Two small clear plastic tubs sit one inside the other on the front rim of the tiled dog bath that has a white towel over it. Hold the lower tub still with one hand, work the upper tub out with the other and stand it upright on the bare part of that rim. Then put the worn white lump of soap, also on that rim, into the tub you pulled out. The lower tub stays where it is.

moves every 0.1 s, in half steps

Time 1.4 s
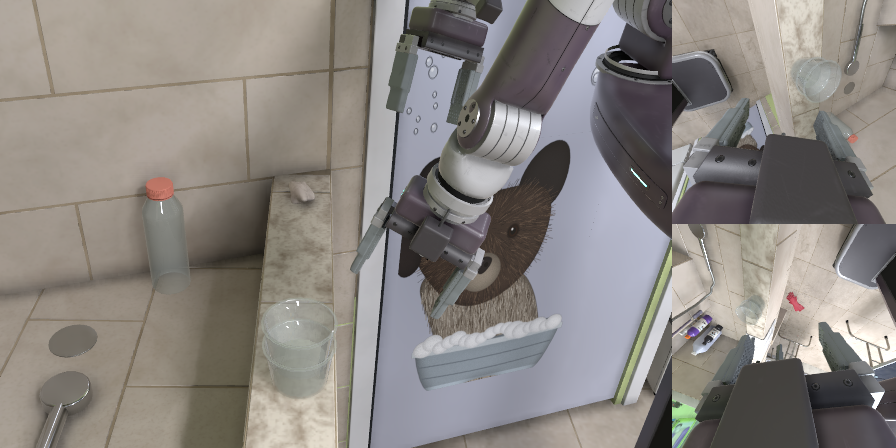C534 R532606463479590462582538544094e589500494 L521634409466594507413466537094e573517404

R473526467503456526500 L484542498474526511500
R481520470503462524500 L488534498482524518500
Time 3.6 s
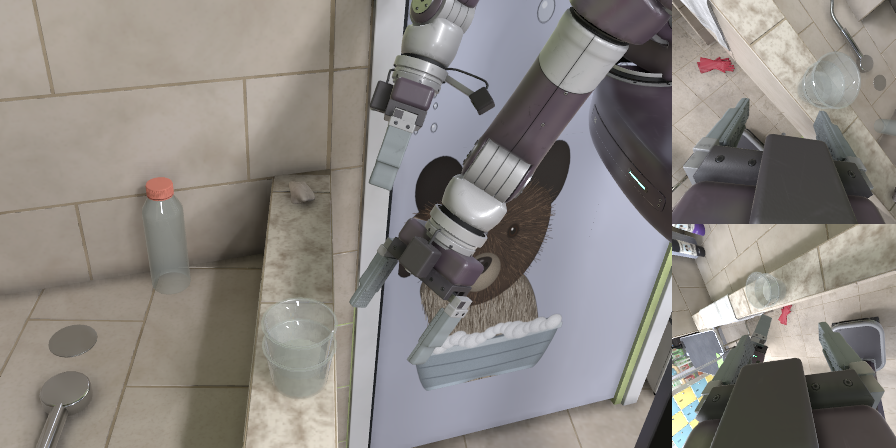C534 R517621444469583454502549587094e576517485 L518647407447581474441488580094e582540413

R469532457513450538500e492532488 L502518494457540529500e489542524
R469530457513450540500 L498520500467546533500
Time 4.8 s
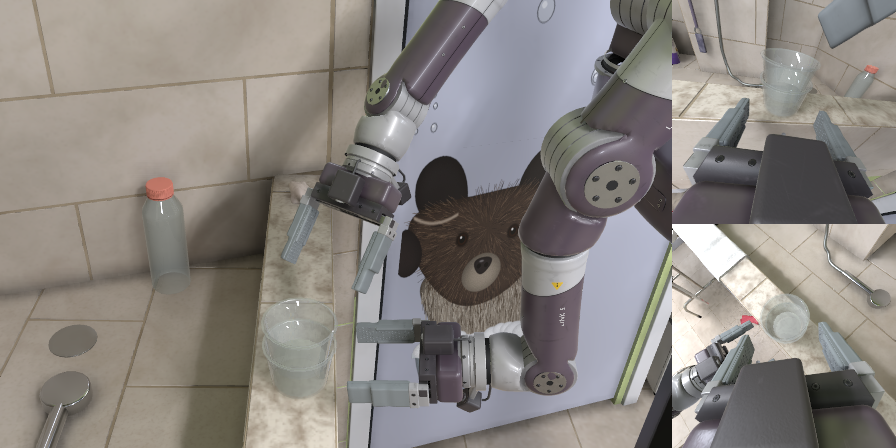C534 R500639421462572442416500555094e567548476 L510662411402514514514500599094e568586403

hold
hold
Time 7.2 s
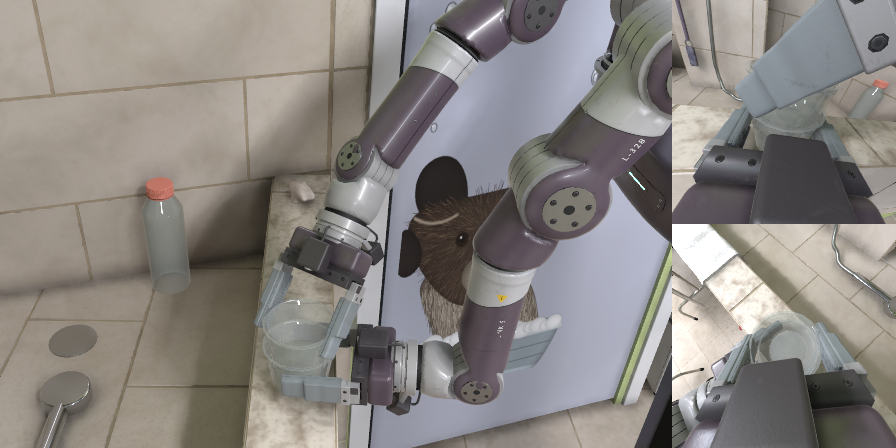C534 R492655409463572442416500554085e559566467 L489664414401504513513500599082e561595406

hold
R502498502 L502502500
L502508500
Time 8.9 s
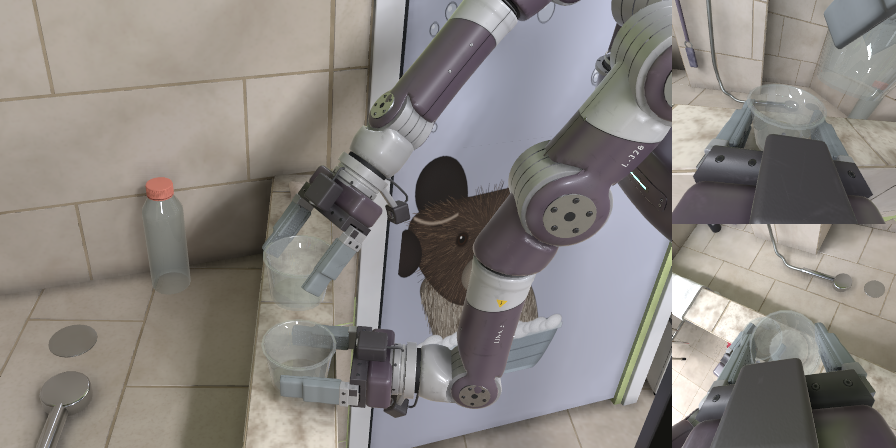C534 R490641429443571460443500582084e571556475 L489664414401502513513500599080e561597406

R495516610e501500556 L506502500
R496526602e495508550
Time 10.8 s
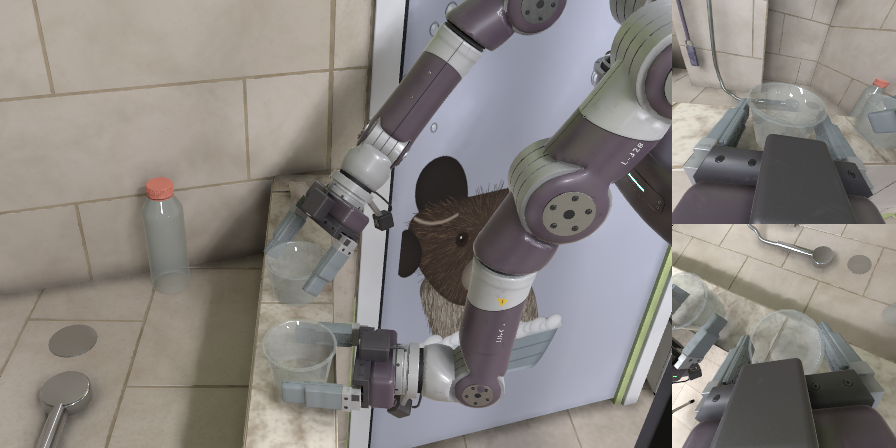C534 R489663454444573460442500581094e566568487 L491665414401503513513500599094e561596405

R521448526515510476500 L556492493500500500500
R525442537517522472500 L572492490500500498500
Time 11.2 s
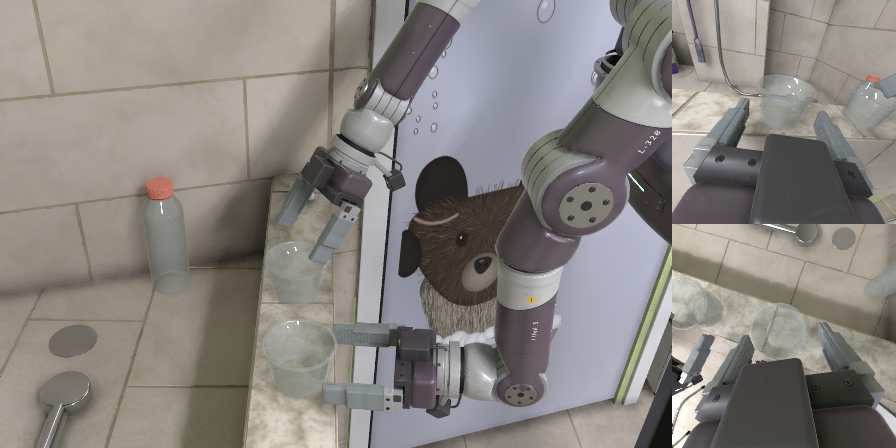C534 R492653461453585476455501589094e561549485 L504663411401506513513500599094e564591404

R505490562504564494500 L559470475497498476500
R504494564500564502491 L549466475497496470500
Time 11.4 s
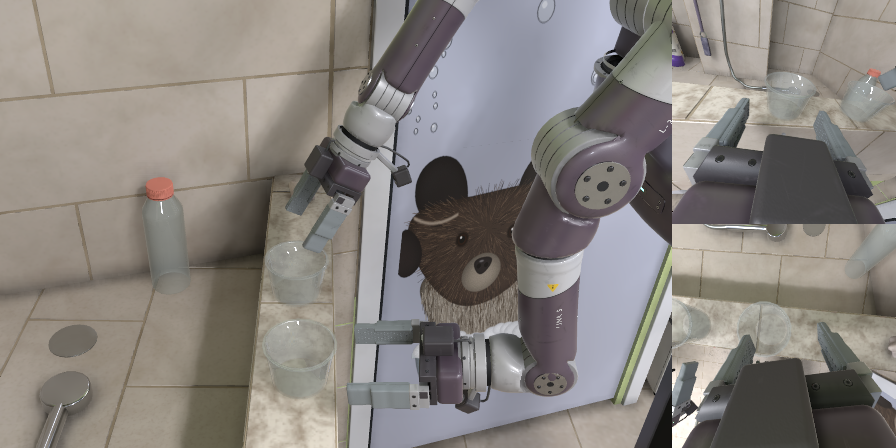C534 R493652467451586488477500597091e563547485 L511660408402515512512500599094e565583401

R503496562500564508500 L541468475497496470500
R502498564502564510491 L535470477497496472500
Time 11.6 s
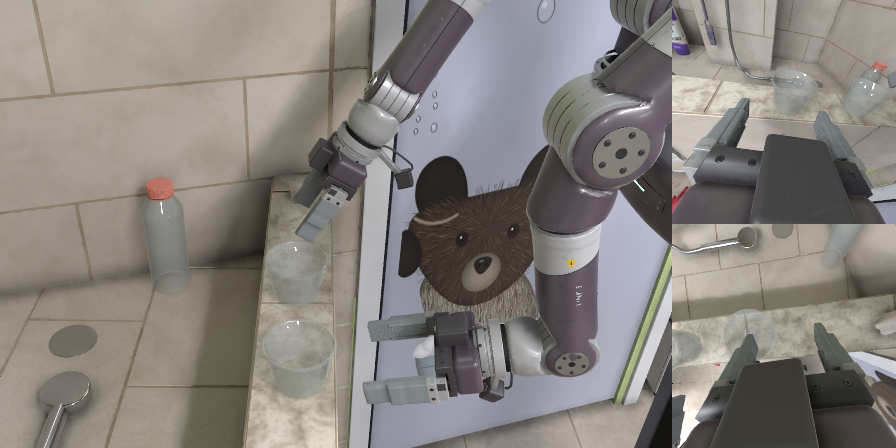C534 R493652473447585499499500600082e567550486 L515657406404526510511500599094e566574399

R501500562502564510500 L528476481497496478500
R499502562502566510491e504524494 L518484488498498484500
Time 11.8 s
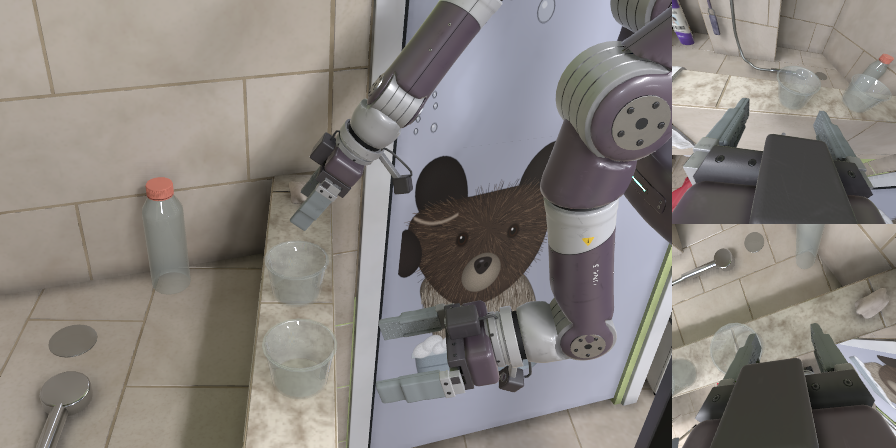C534 R493652480446583512522500598073e570553486 L518654404407535509509500600094e567567398

R500504564504566510500e490522490 L510492494
R500506564506564510500
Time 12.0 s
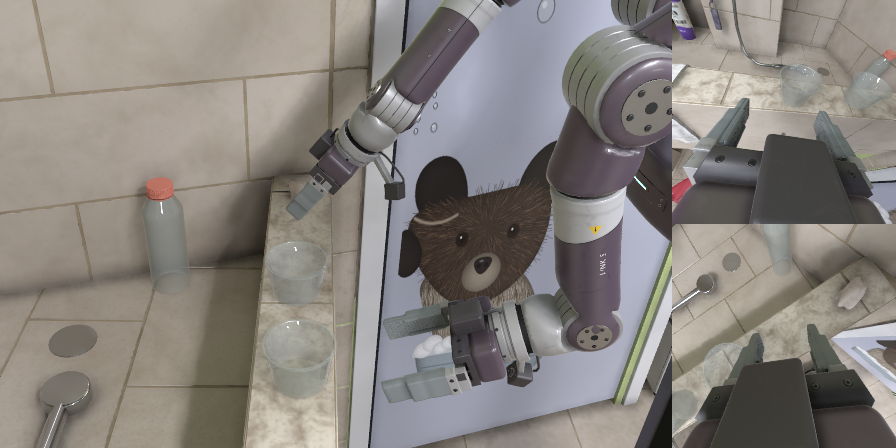C534 R492652486448581525544500590064e569555485 L519654403408538508509500600094e567564397

R502510564508564510500
R503510562508564510500
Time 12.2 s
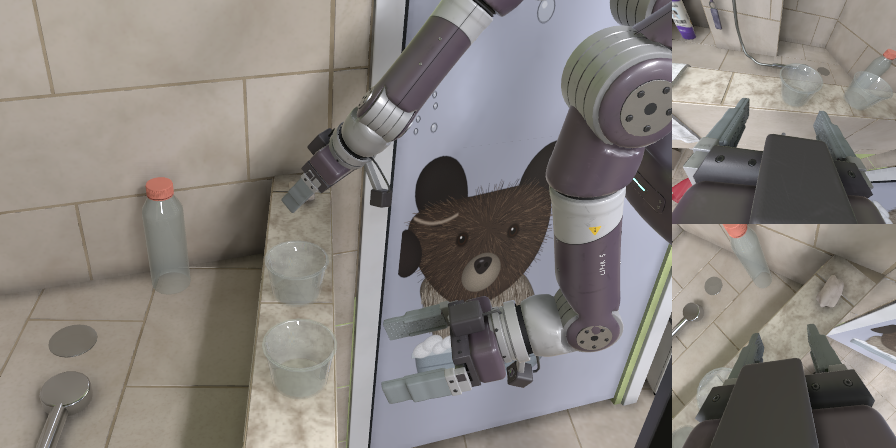C534 R492653493452579538563500578064e567558484 L519654403408538508509500600094e567564397

R503514562510566510500
R501516562510566508497
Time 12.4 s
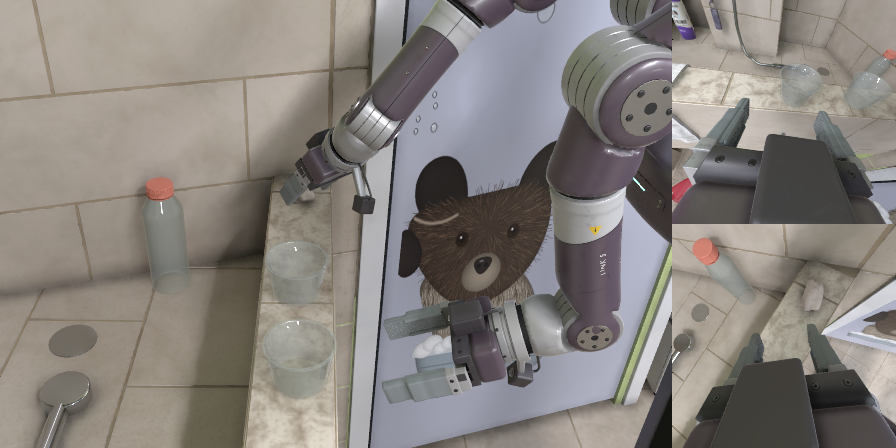C534 R492655499460576551579500561064e563562483 L519654403408538508509500600094e567564397

R501518560510562506500
R503518554510556504500
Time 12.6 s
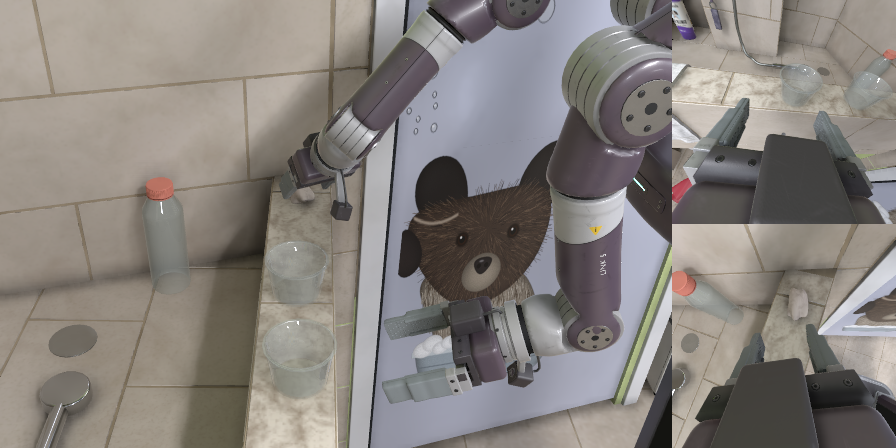C534 R492657505472574561591500542061e558568483 L519654403408538508509500600094e567564397

R505516542508544504500
R505510526506530504500
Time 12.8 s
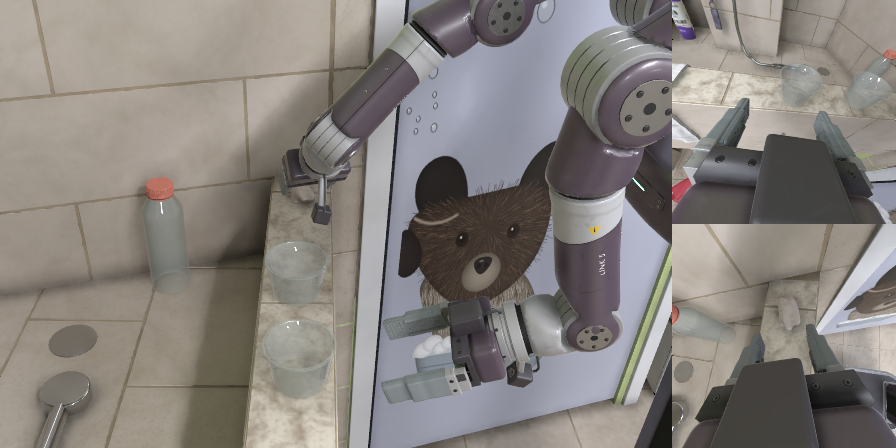C534 R492659510482572567597500526061e554573483 L519654403408538508509500600094e567564397

R504504514502516502500e490526504
Re500514502 Le490500500
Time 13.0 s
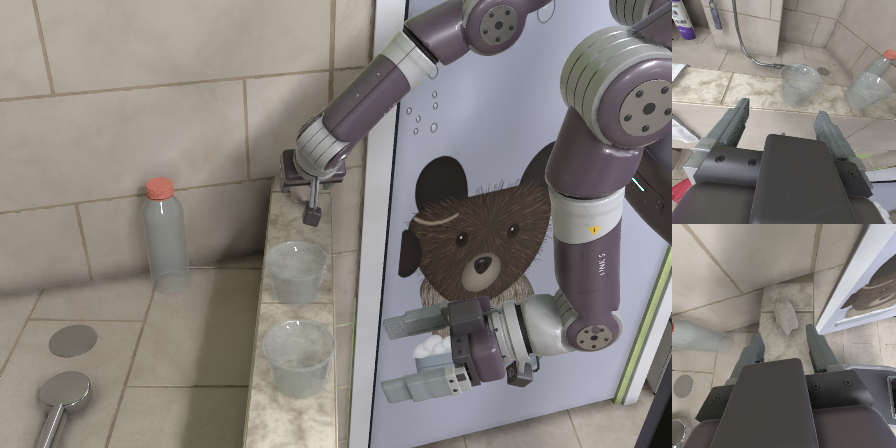C534 R492660511487571569598500519061e553576484 L519654403408538508509500600094e567564397

hold
hold
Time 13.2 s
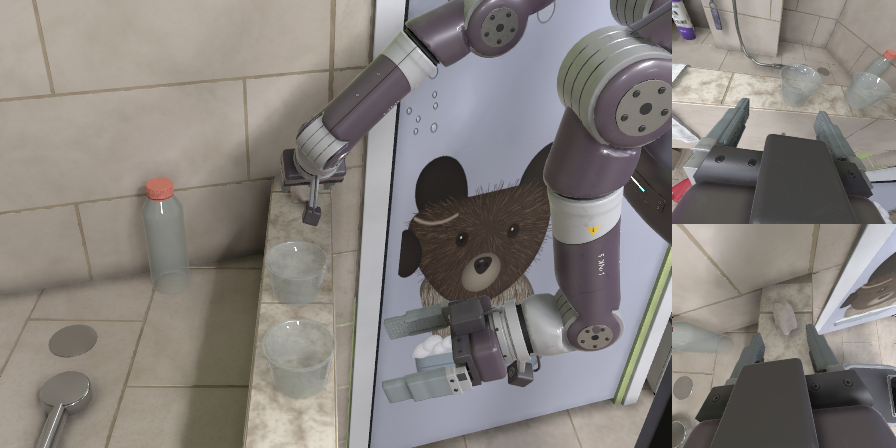C534 R493660511487571569598500519061e554576484 L519654403408538508509500600094e566564397

hold
hold
R500498502
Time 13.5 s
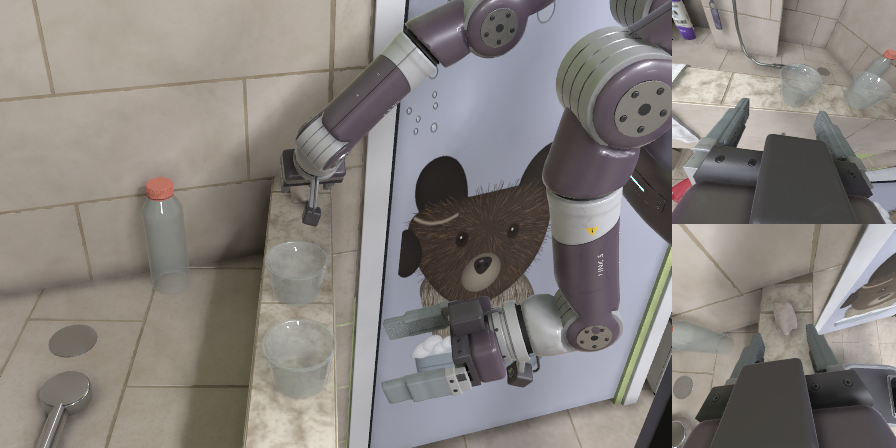C534 R492660511487571569598500519061e554577484 L519654403408538508509500600094e566564397

hold
hold
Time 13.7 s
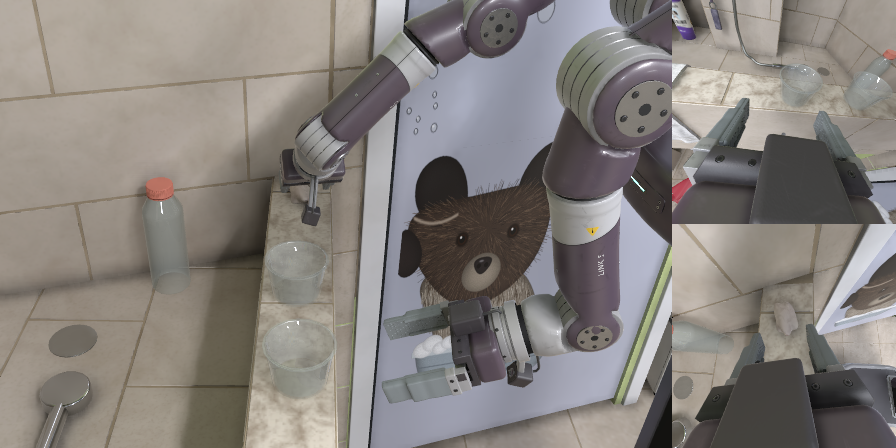C534 R492660511487571569598500519061e553577484 L519654403408538508509500600094e566564397

R502498500
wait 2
R500506514500502500500
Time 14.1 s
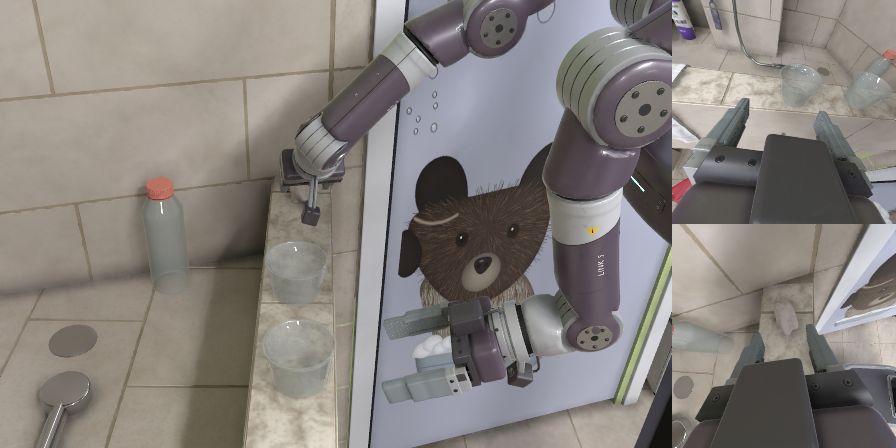C534 R492660511487571569598500519061e553577484 L519654403408538508509500600094e566564397

R499514526
R497524540502504500500
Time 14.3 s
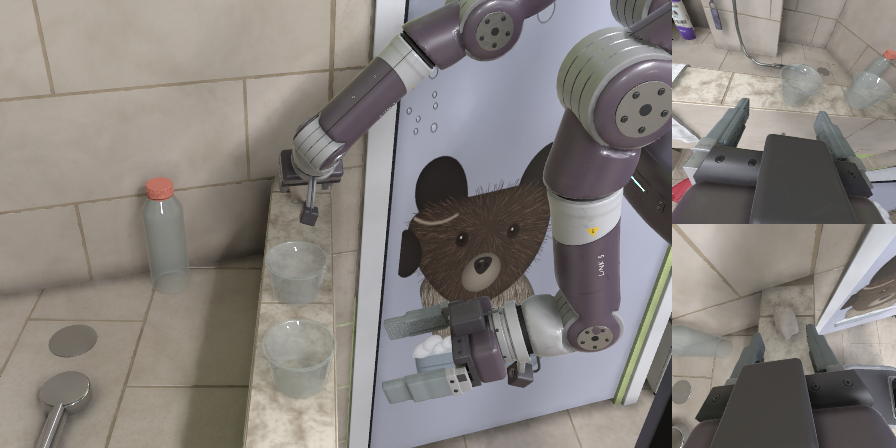C534 R492662515487571569598500518061e553578485 L519654403408538508509500600094e566564397

R497528546502504502497
R499532542
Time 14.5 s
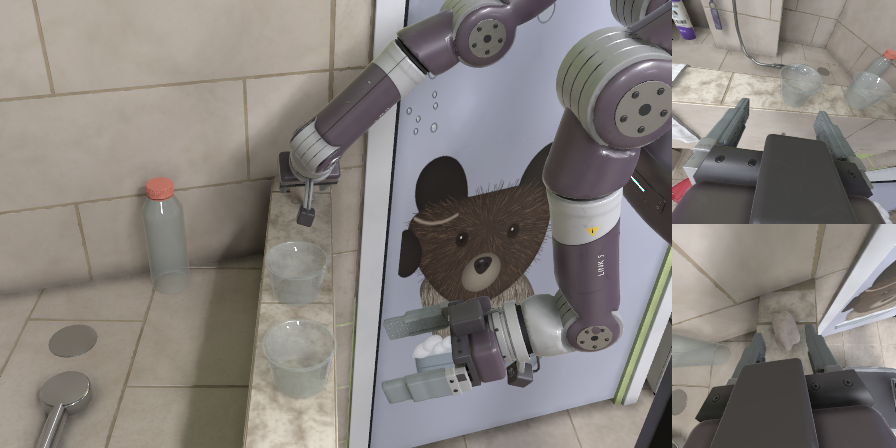C534 R491665520489570570599500516058e552581487 L519654403408538508509500600094e566564397

R499530532
R500526520
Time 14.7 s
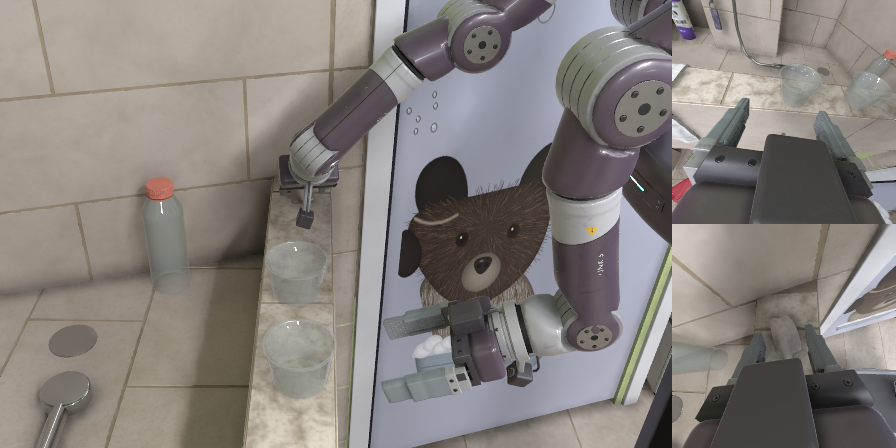C534 R491669523488570570599500516058e551584489 L519654403408538508509500600094e566564397

R500520514
R500512508500500500500
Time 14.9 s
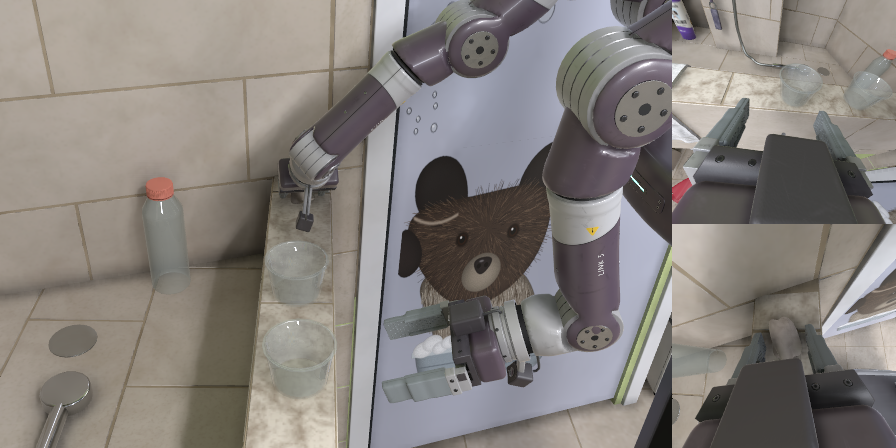C534 R491671524489570570599500516058e551586490 L519654403408538508509500600094e566564397

hold
hold
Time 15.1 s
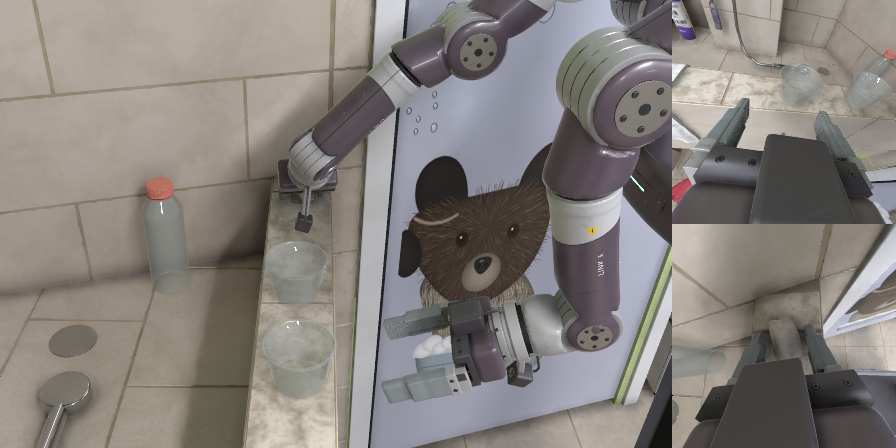C534 R490671524489570570599500516058e550587490 L519654403408538508509500600094e566564397

R504498500500500500496
hold
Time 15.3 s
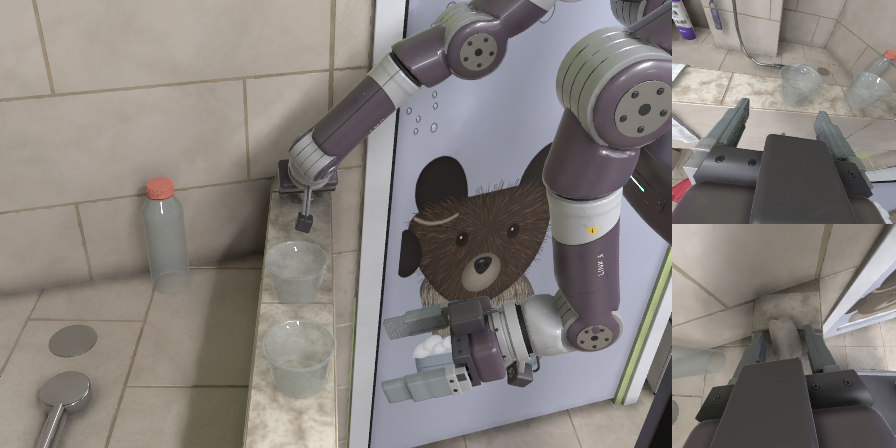C534 R491671524489570570599500516054e551587490 L519654403408538508509500600094e566564397

R502498500500500500496
R502498500500500500496
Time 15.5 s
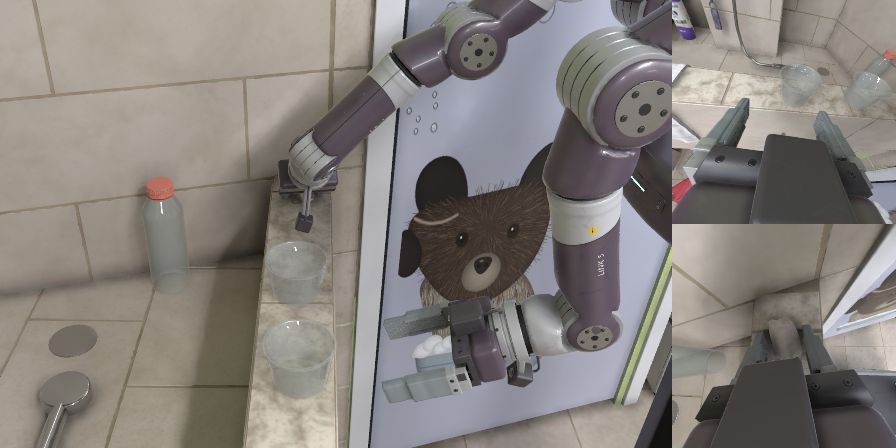C534 R490671524489570570599500516050e550587490 L519654403408538508509500600094e566564397

R502498500500500500496
R502498500500500500496
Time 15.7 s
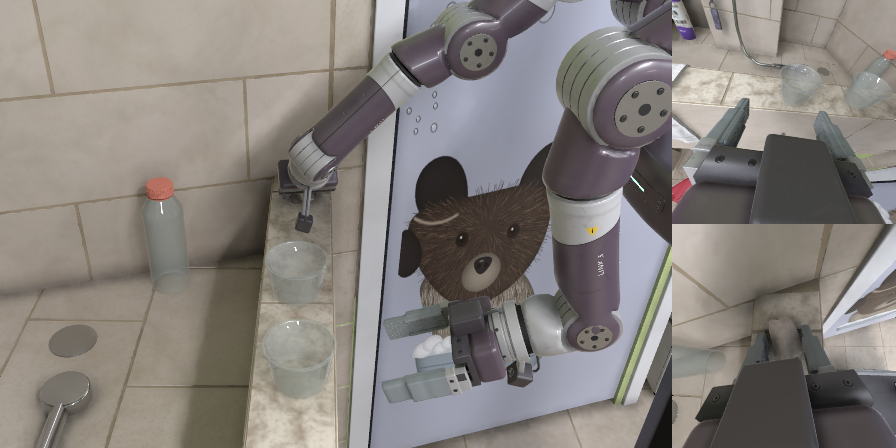C534 R490671524489570570599500516046e550587490 L519654403408538508509500600094e566564397

R502498502500500500496
R502498502500500502496
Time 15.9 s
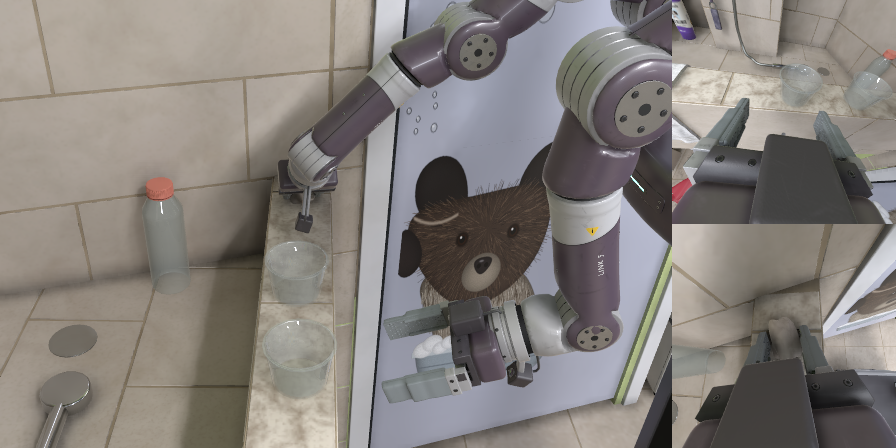C534 R490671524489570570599500516042e550587490 L519654403408538508509500600094e566564397

R502498500500500502496
R502498500500500500496
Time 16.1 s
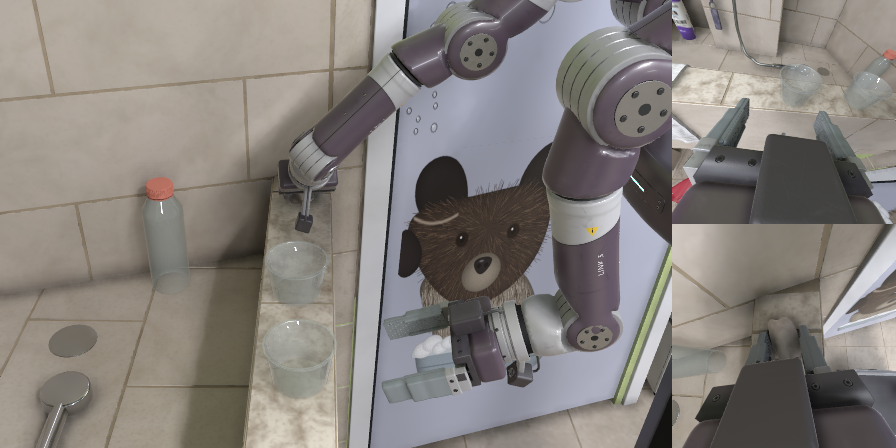C534 R490671524488570570599500516042e551587490 L519654403408538508509500600094e566564397

hold
hold
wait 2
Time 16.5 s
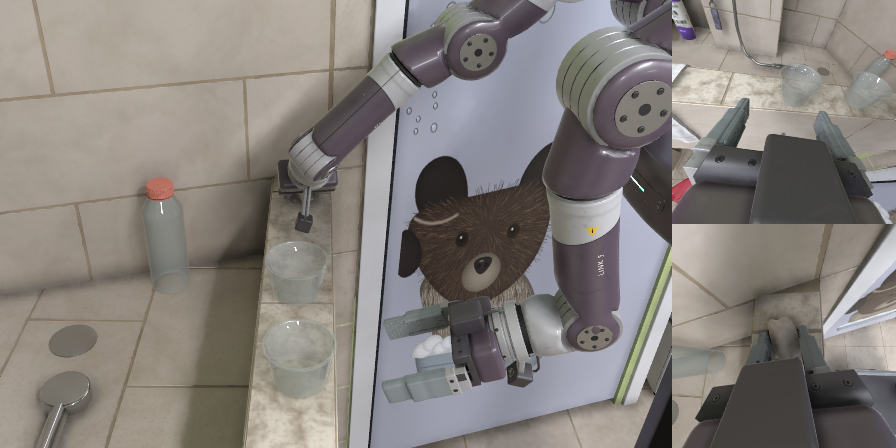C534 R490671524489570570599500516042e550587490 L519654403408538508509500600094e566564397

R502480496498500500500
R502462488
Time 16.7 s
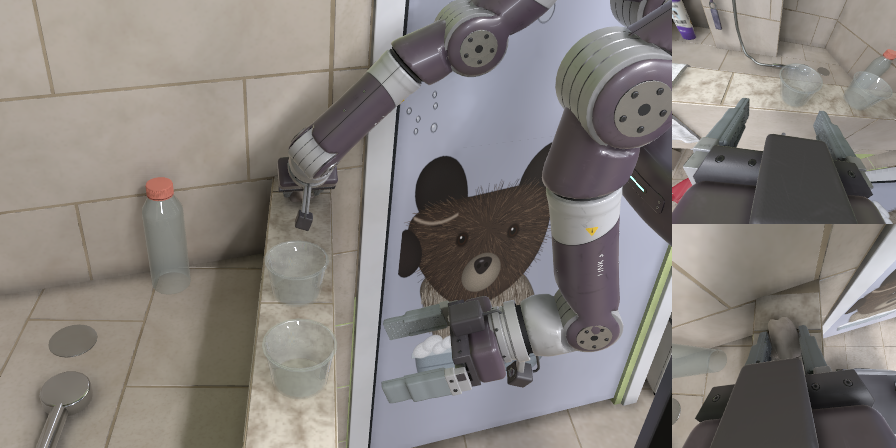C534 R490669523488571570599500516042e551586490 L519654403408538508509500600094e566564397

R503446466494498498500
R503438444492498498500
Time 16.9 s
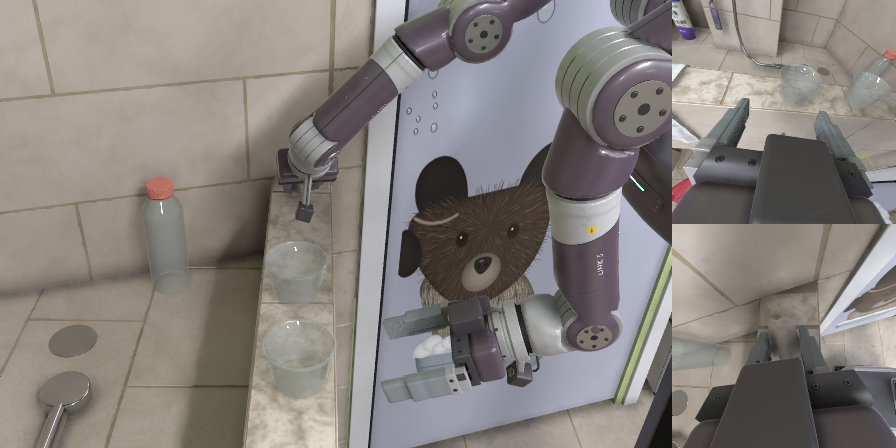C534 R490663519488572568598500517042e551580489 L519654403408538508509500600094e566564397

R502438426488496496500
R502448412482494494500
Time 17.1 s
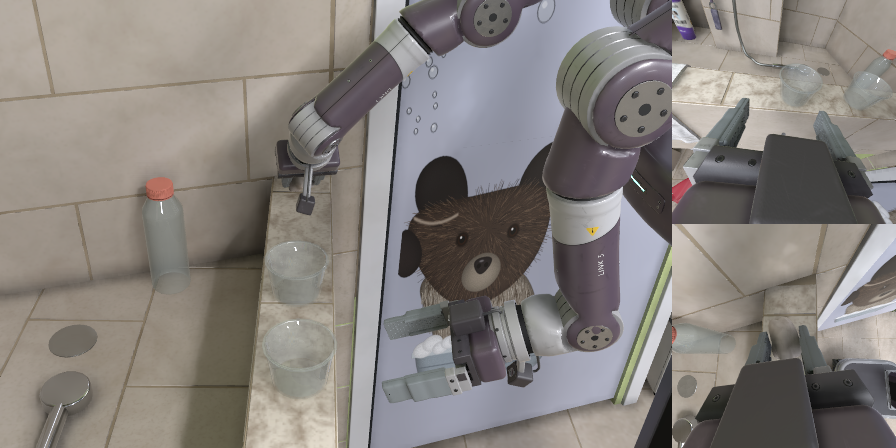C534 R491657511488576564598500519042e552574486 L519654403408538508509500600094e566564397

R502462402476492493500
R501476394474492493500
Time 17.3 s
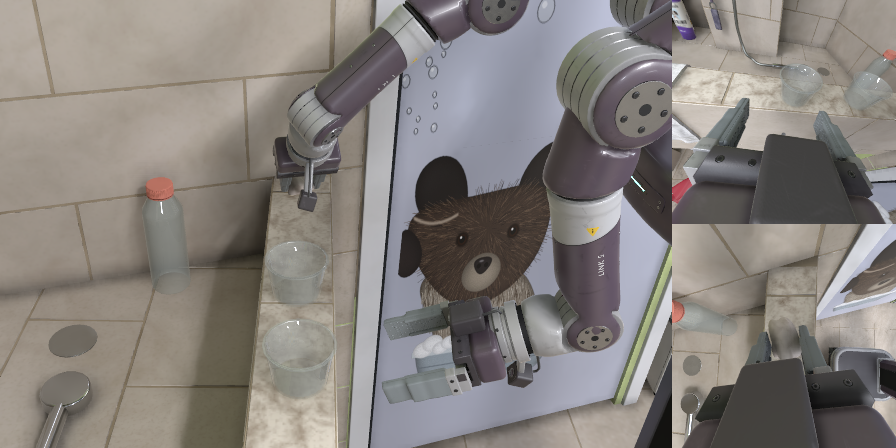C534 R490654500488581557598499522042e552568483 L519654403408538508509500600094e566564397

R501484392472492493500
R501488388470490493500
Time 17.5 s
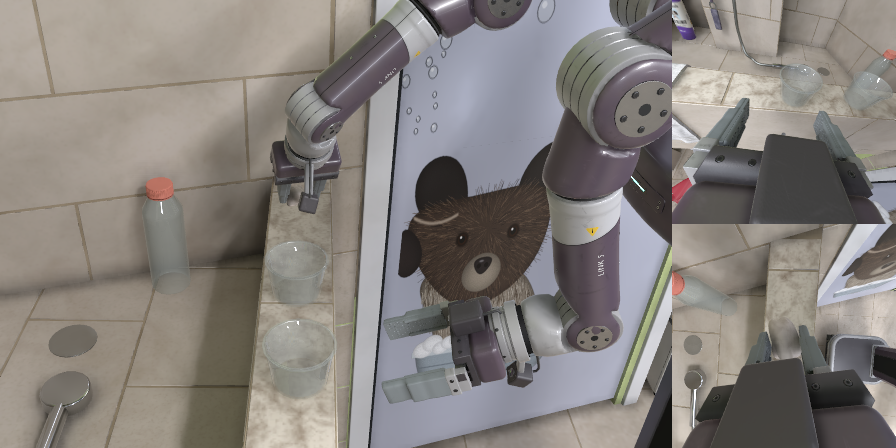C534 R490653489488587549597499525042e553566479 L519654403408538508509500600094e566564397

R501490388470490491500
R501490390470490491500
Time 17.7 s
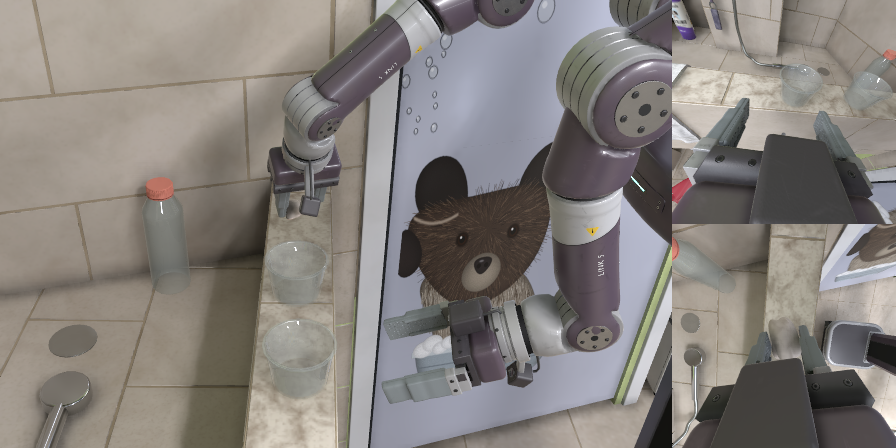C534 R490652477490591539596498529042e553564476 L519654403408538508509500600094e566564397

R501488394472490493500
R502490406474492495500
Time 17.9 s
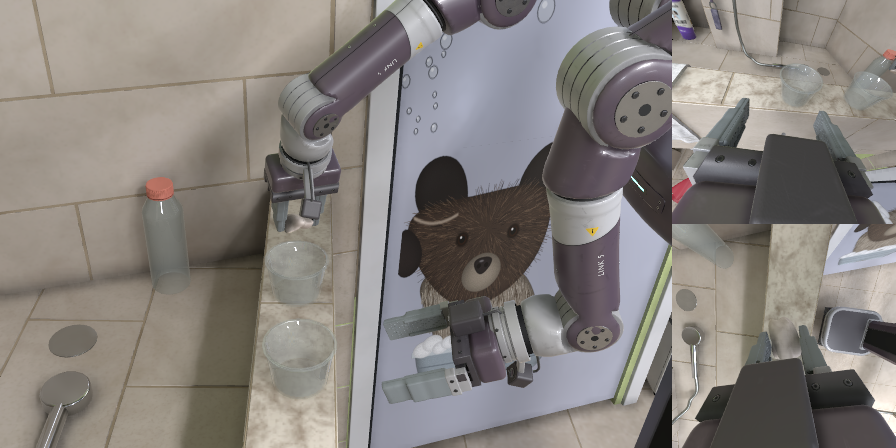C534 R491651466491595530595499532042e552563473 L519654403408538508509500600094e566564397

R502492432480494496500
R501496458486496496500e490494488
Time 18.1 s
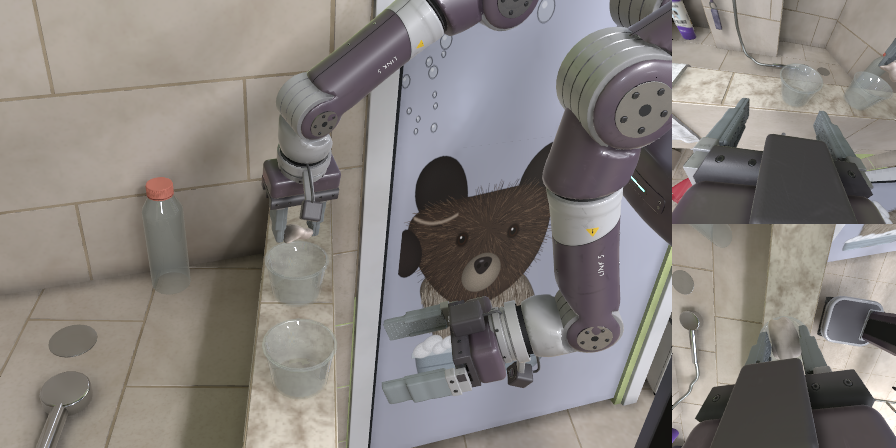C534 R491650460491597524594500534042e552563471 L519654403408538508509500600094e566564397

R499496474492496498500
R504496484494498500500
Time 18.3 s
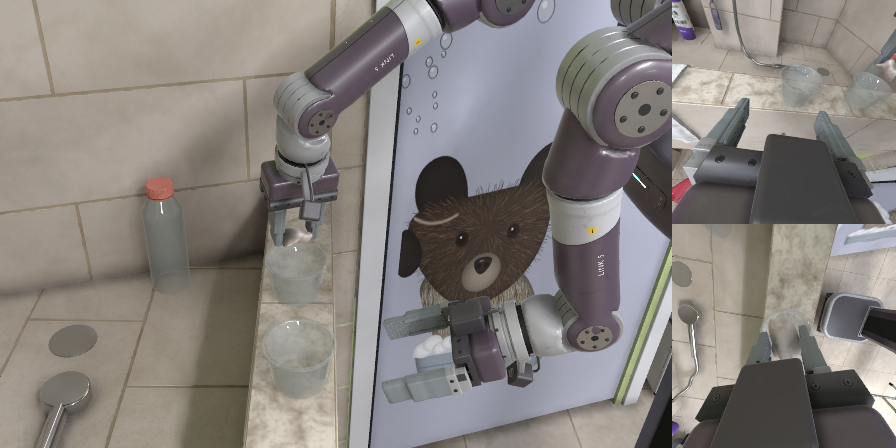C534 R490650457492597522594500535042e551562470 L519654403408538508509500600094e566564397

Re482466490 L502498502
Re480468492
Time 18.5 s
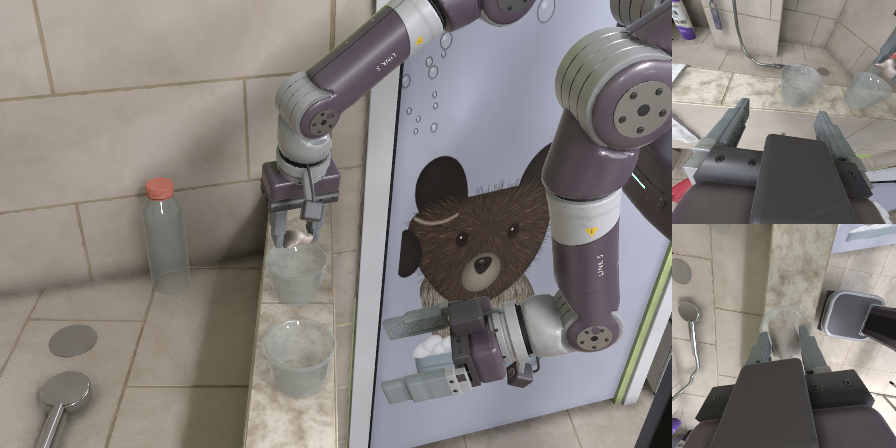C534 R491650457492598521594501535042e552561470 L519654403408538508509500600094e566564397

Re480472490
hold
hold
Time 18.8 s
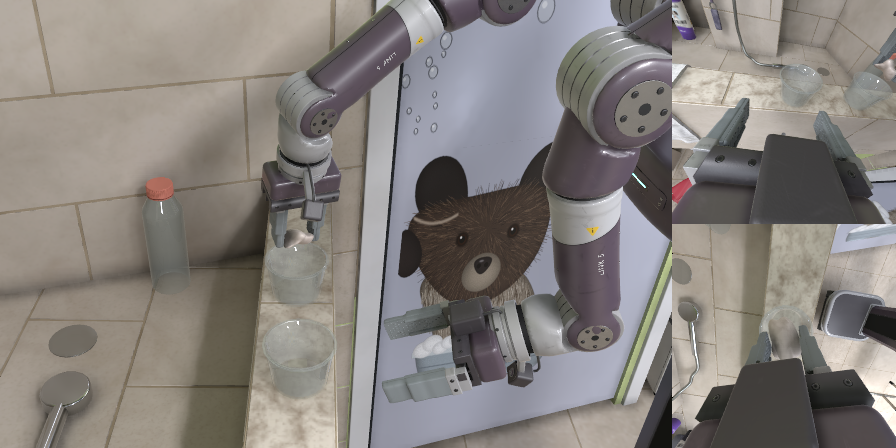C534 R491650457492598521594500535042e552561470 L519654403408538508509500600094e566564397

R502512498
R504524494502500498500
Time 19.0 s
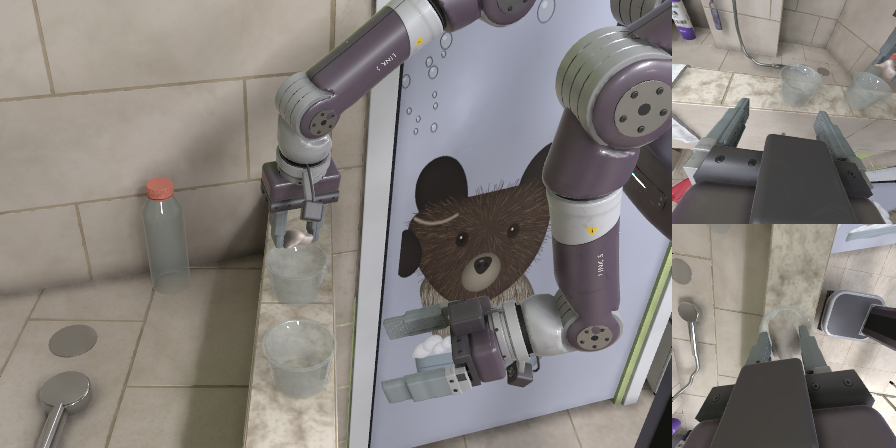C534 R491651457492598521594500535042e551562470 L519654403408538508509500600094e566564397

R504534494
R504534496
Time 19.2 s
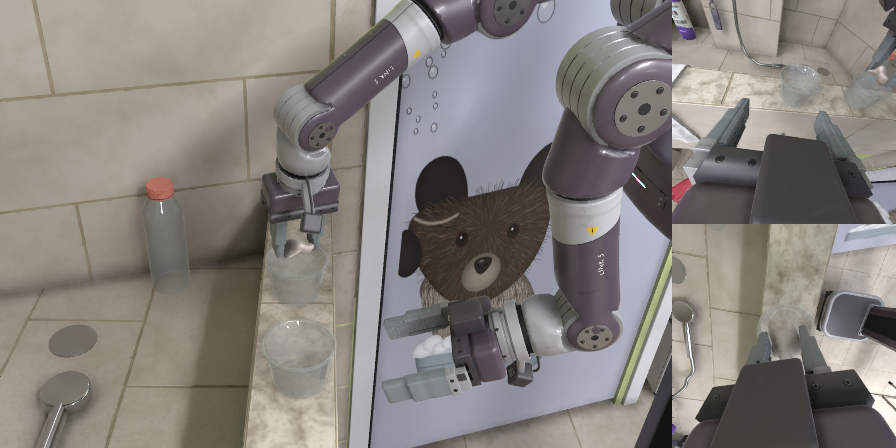C534 R491655456493597522594499535042e551566469 L519654403408538508509500600094e566564397

R502532500
R502528502
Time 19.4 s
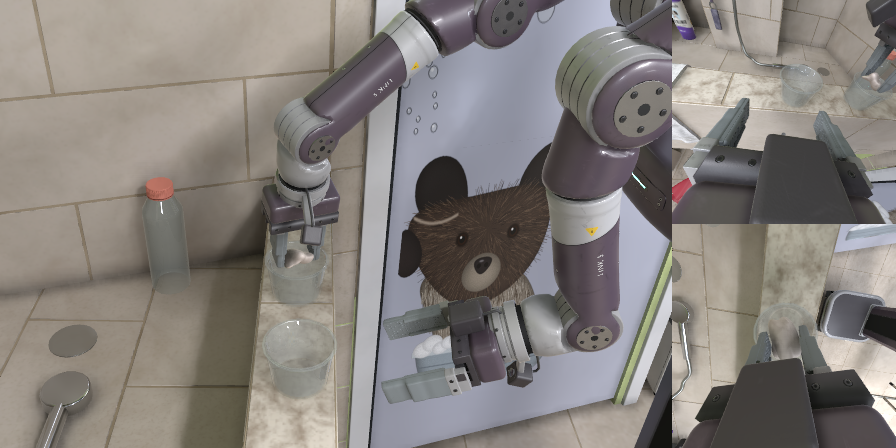C534 R491658455493597522594499535042e550569468 L519654403408538508509500600094e566564397

R502526504
R502524504500498500510
